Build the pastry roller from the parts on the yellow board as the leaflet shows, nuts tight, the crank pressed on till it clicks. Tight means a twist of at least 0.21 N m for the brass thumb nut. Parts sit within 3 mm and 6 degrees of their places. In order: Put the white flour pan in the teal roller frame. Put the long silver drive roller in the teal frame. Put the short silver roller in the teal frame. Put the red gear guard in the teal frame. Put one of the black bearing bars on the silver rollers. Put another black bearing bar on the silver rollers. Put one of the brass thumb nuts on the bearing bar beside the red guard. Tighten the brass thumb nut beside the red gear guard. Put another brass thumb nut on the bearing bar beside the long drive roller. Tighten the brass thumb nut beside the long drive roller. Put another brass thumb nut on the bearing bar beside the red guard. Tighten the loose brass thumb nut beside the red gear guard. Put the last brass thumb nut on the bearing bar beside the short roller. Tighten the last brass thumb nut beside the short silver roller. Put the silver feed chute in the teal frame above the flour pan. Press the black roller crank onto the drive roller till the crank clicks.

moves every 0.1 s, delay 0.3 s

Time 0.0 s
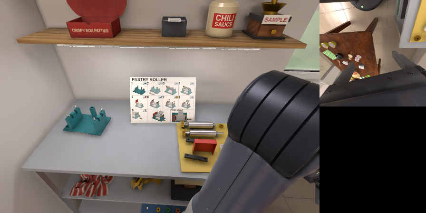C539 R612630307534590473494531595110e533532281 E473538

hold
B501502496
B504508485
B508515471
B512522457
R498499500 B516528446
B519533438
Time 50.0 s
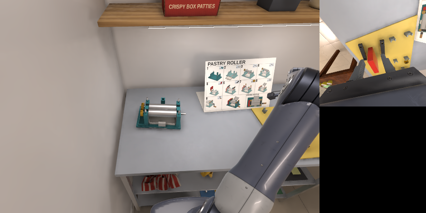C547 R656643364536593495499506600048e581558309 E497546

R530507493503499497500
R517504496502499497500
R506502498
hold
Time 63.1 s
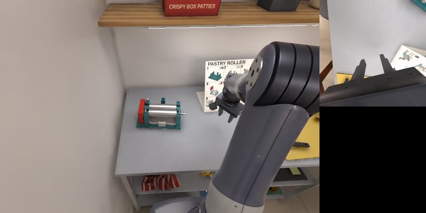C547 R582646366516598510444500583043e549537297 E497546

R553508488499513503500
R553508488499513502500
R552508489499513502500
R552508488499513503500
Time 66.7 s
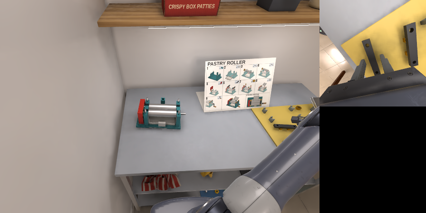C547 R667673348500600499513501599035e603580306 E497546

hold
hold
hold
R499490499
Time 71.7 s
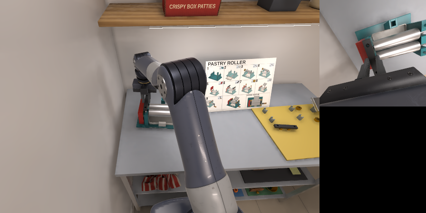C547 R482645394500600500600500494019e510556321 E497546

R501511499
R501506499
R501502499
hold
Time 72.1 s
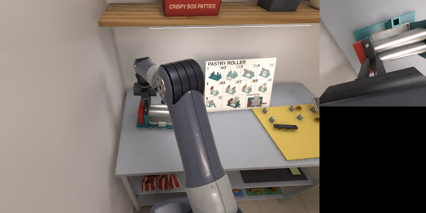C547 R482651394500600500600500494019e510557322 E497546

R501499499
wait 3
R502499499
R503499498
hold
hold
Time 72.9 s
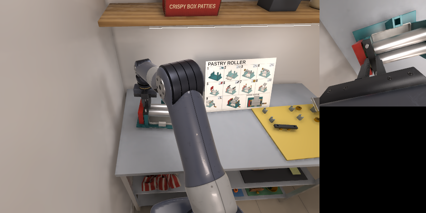C547 R482652394500600500600500494019e510558323 E497546

hold
R502499499500500499512
hold
R502499499500500500500
hold
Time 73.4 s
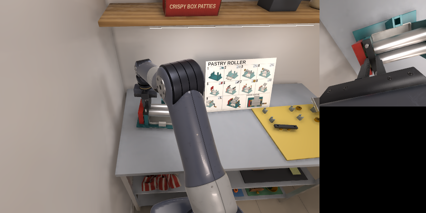C547 R482652394500600500600500494022e510558323 E497546

R501493499
R501484499
R504477499500501500500
R509473498501504500500
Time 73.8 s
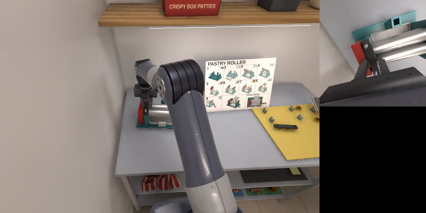C547 R482651394501600500600499494031e510557322 E497546

R521474497502507500500
R537480496503510500500
R549488495503512499511
R555493495503512499500
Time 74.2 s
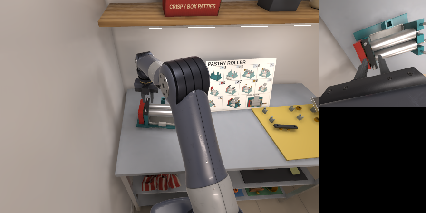C547 R487641394501600501599499488031e513552318 E497546

R556497494503512499500
R556500494503513499500
R556502494503513499500
R557503494504513498500
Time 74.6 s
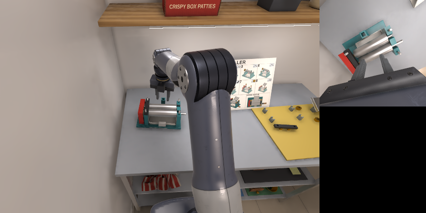C547 R509637392502600506595500470042e524545312 E497546

R555503495504513498500
R555504495503513498500
R557505494503513497500
R556505494503514497500
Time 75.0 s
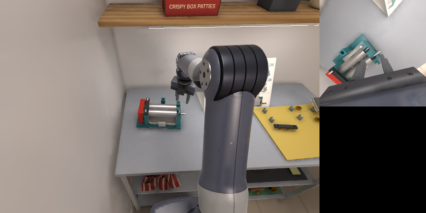C547 R533639390506599510587500452042e533542308 E497546

R555505494503514497500
R555507494503513497500
R556508494503513497500
R555507494502514497500
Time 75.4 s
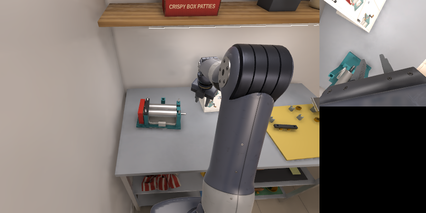C547 R558641387512599513576500434042e541541307 E497546

R556507494502514497500
R556508494503514496500
R555509493503513496500
R554509493502513496500
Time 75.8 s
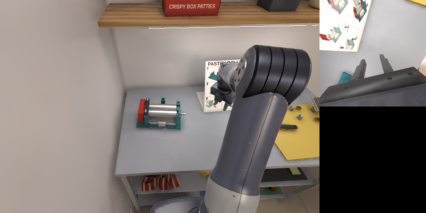C547 R582645385518597513560500420042e550543308 E497546

R555509494502514496500
R556509494502514496500
R555510493501513496500
R554511493501513496500
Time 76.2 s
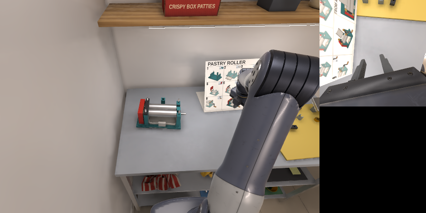C547 R603649382525596512545500411042e557546310 E497546

R553511493501512496500
R553511493501512496500
R554512493501513496500
R553513493501513496500
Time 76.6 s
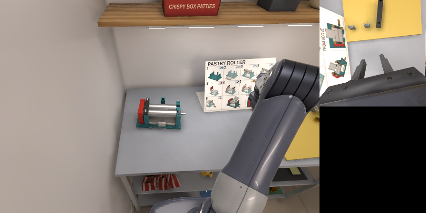C547 R631654379533594507524499403042e571555314 E497546

R553514493500512496500
R550515493500511496500
R541515494500510497500
R528513496501508497500
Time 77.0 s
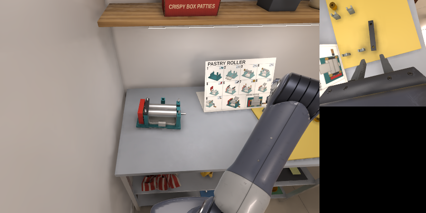C547 R654660376539592501505499400042e583568318 E497546

R515509498501505498500
R505503499500502499500
R500499499
hold
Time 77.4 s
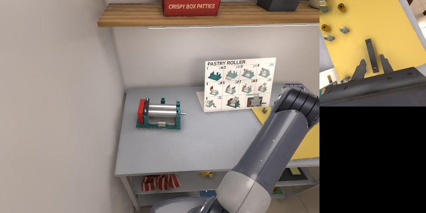C547 R668667374541591496492500400042e590579320 E497546

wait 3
R498499500
hold
R498499500
hold
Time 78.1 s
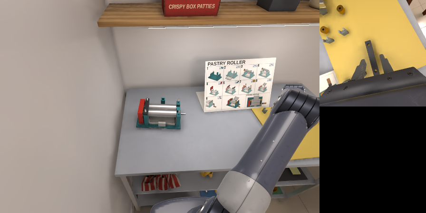C547 R668667374542591496492499400042e590579320 E497546

hold
R502506500
R504513500
R505515500
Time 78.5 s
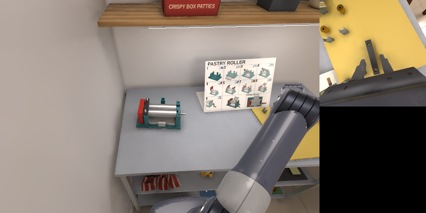C547 R667667374542591496492499400042e590579320 E497546

R505512499500500499500
R503507499
hold
hold
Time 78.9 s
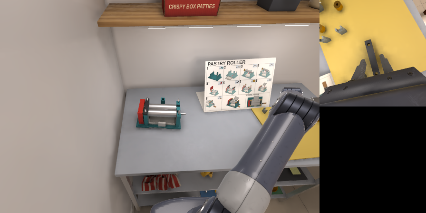C547 R670673375542591496492499400042e592584321 E497546

R499499499500500500460
R499499499500500500460
R500500499500500500460
hold
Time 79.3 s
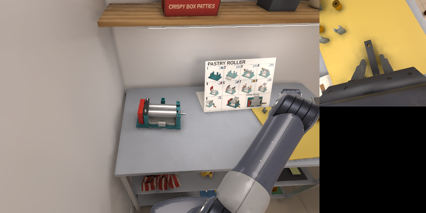C547 R670673375542590496492499400042e592584321 E497546

hold
R499499499
hold
hold
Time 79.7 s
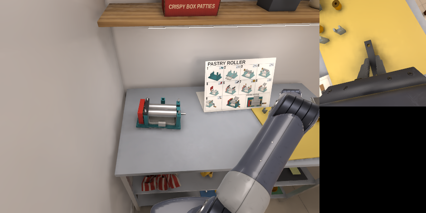C547 R670673375542590496492499400019e592585321 E497546

R499490499
R497481500500498500500
R487473501501493500500
R474470503500489500500
R462470504500487500500
R455475505500486500500
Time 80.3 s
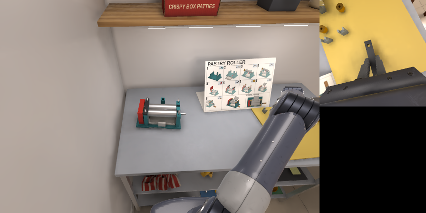C547 R668667375542591498497500400019e590579319 E497546

R452479505500485500500
R450482506500485500500
R449484506500485501500
R449486505500485501500
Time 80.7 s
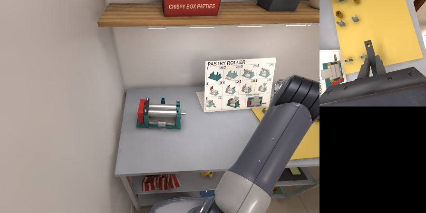C547 R650656378542590507518499402019e579562315 E497546

R449488505500485500500
R448488506500484500500
R448488506500484501500
R449490505499484501500
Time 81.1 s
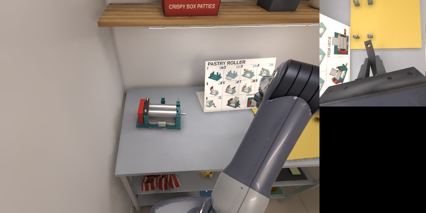C547 R627650380539590517540499408019e566550311 E497546

R447491506500484500500
R448491506500484500500
R448491506500484500500
R447492505500484501500
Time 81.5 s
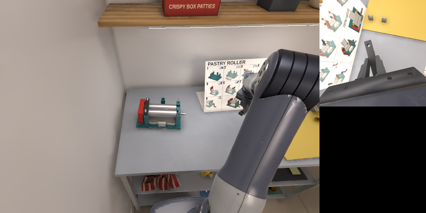C547 R604645383534590526562499421019e556543306 E497546

R447493505500484501500
R448494506500483500500
R448495506500484500500
R447495505500484501500
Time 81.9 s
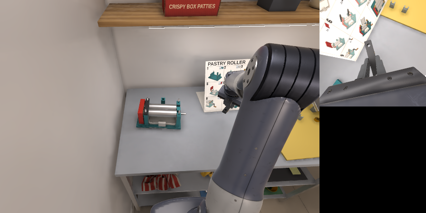C547 R581642386527591533579499439019e547538302 E497546

R447495505500484501500
R447497505500485501500
R446498505500485500500
R447499505500485500500
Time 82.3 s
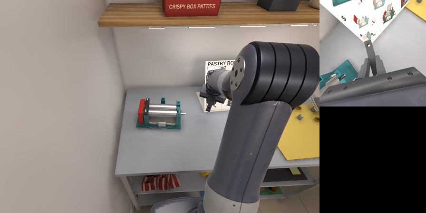C547 R558640389518591538592499460019e539536299 E497546

R449501505500485501500
R455504504500487501500
R466507503500489501500
R480509501500492500500
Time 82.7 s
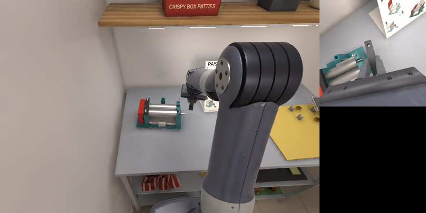C547 R535640392509591541598499482019e533537299 E497546

R492506500
hold
R501499499500500501500
hold
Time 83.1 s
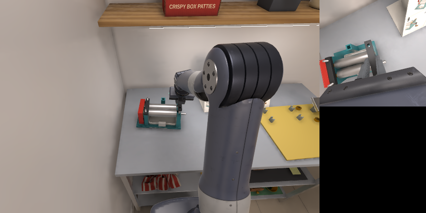C547 R524644393504591542600499493019e530538302 E497546

hold
hold
hold
R502499499
R503499499
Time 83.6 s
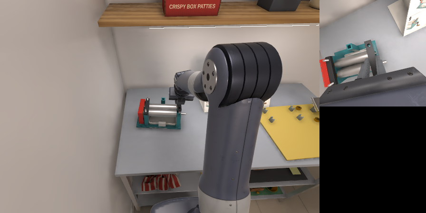C547 R524644393503591542600500494019e530538302 E497546

hold
hold
hold
R500502499501500500500
R499504499
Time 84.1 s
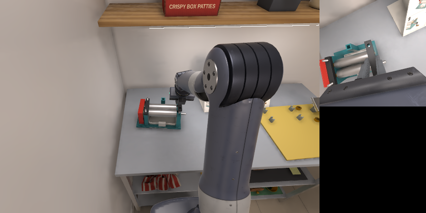C547 R525643393503591542600500493019e530538302 E497546

R500507499
R500508499
R501509499
R501510499
R501510500
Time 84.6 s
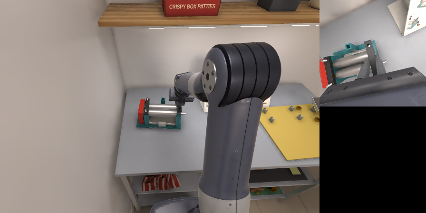C547 R524645392503591542600500493019e530538303 E497546

R500510499
R500508499
R500505499
R501502499
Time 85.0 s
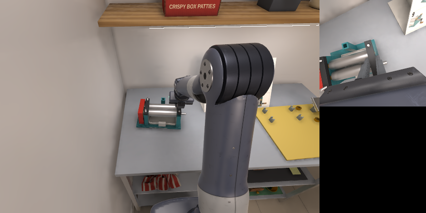C547 R525651393503591542600500493019e529540306 E497546

hold
hold
R501500499501500500512
hold
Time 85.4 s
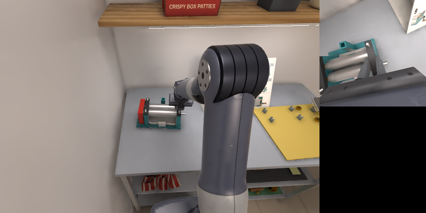C547 R524653392503591542600500493019e529541307 E497546

hold
R500499500
R500495498
R500487494
R500480491
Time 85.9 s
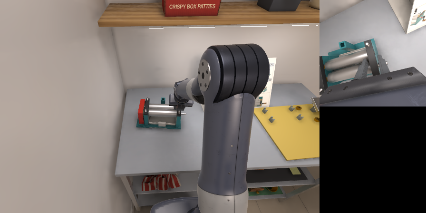C547 R525653392503590543600500493031e529541307 E497546

R500477491
R501479490
R501482487
R501487489
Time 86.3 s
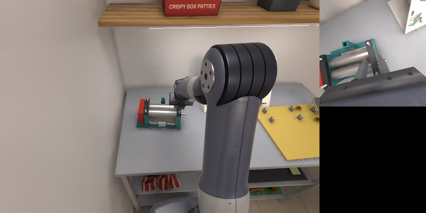C547 R524648390503590543600500493031e530538303 E497546

R501494494
hold
hold
hold
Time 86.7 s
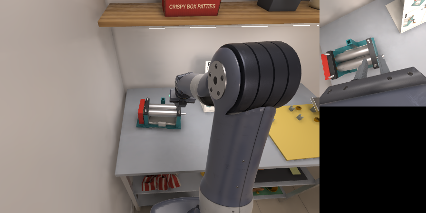C547 R524640386503590543600500493031e530534295 E497546

B500498500
B500491500
B500482500
B500472500
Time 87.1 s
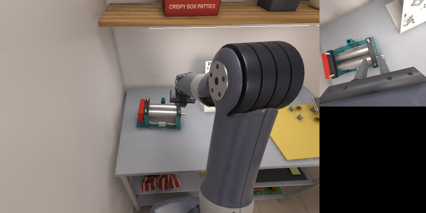C547 R525640386503590543600499493031e531534295 E497546

B500463501
B501455501
B501449501
B500443501
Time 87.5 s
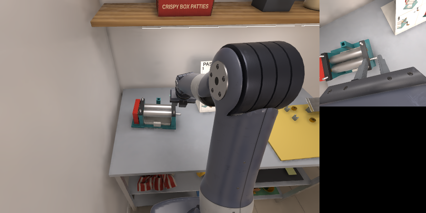C547 R525640386503590543600499493031e531534295 E497546

B500438500
B501434500
B501432501
B500432501
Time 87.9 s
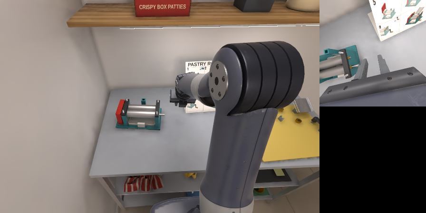C547 R525640386503590543600499493031e531534295 E497546

B500433501
B501436501
B501438501
B500443500
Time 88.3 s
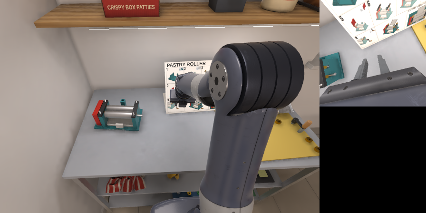C547 R524640386503590543600500493031e530535295 E497546

B500449500
B500457501
B500464501
B500474500
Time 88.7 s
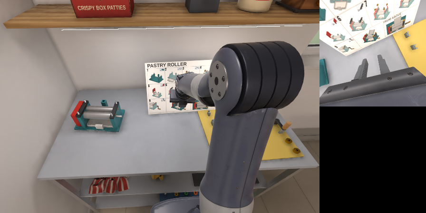C547 R524640386503590543600500494031e530535295 E497546

B501483500
B500492500
hold
hold
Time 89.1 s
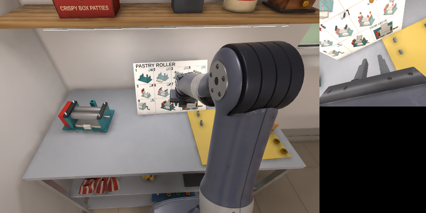C547 R524640386503590543600500494031e530535295 E497546

hold
hold
R506492501499497500500
R514486503498493500500
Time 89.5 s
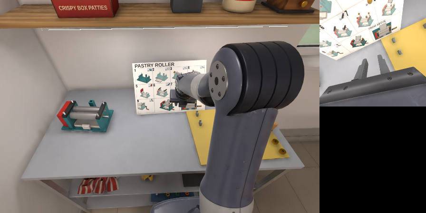C547 R525640386503590543600500493031e531534295 E497546

R529486506496489500500
R542491509494485500515
R548498511493483499500
R549505511493482499500
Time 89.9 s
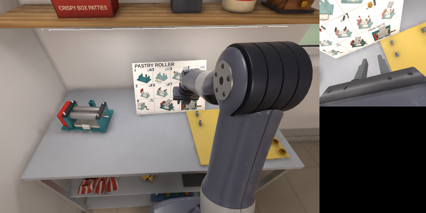C547 R531636387499592540600499503031e534534294 E497546

R548510511494482498500
R548513511494482497500
R546515510494482497500
R546516509494482497500
